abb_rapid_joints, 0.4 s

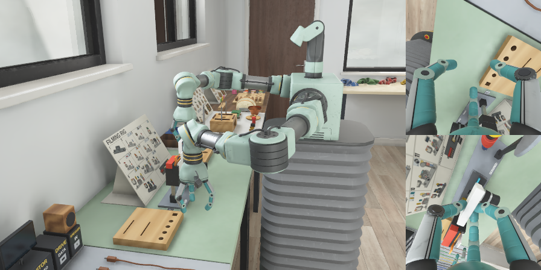R joints 97 -1 -88 74 -127 116 37, 522 72 217, 5 -4 -100, -100 2 -5, 9, tips 0 -22 147, 8 4 144, -5 5 145. L joints 77 76 -81 115 119 -106 -54, 395 414 119, 0 0 -100, 59 81 0, 70, tips 0 43 147, 37 -21 147, -37 -21 146. Torso joints 428. Base. Camera 127 1389 670, 22 -93 -30, -97 -23 -2
T_ROB_R: MoveAbsJ [96.5,-0.7,-88.2,73.7,-126.5,116.1,37.1], vmax, fine, tool0;
T_ROB_R: g_MoveTo 8.9;
T_ROB_R: Set_thumb [0.0,-21.7,146.8];
T_ROB_R: Set_index [7.6,4.3,144.4];
T_ROB_R: Set_middle [-5.1,4.6,145.0];
T_ROB_L: MoveAbsJ [77.1,76.1,-81.4,115.2,119.0,-105.9,-53.8], vmax, fine, tool0;
T_ROB_L: g_MoveTo 70.3;
T_ROB_L: Set_thumb [0.0,43.4,146.7];
T_ROB_L: Set_index [37.2,-21.4,146.8];
T_ROB_L: Set_middle [-37.5,-21.3,146.3];
Set_torso [427.9];
Set_base [0.0,0.0,0.0];

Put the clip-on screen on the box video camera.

T_ROB_R: MoveAbsJ [96.1,-0.7,-88.3,73.6,-126.7,115.7,37.2], vmax, fine, tool0;
T_ROB_R: g_MoveTo 0.0;
T_ROB_R: Set_thumb [0.0,-1.2,136.8];
T_ROB_R: Set_index [4.2,-7.4,139.3];
T_ROB_R: Set_middle [2.5,-12.2,135.9];
T_ROB_L: Set_index [37.1,-21.4,146.9];
T_ROB_L: Set_middle [-37.7,-21.4,146.3];
Set_base [0.1,0.1,0.0];
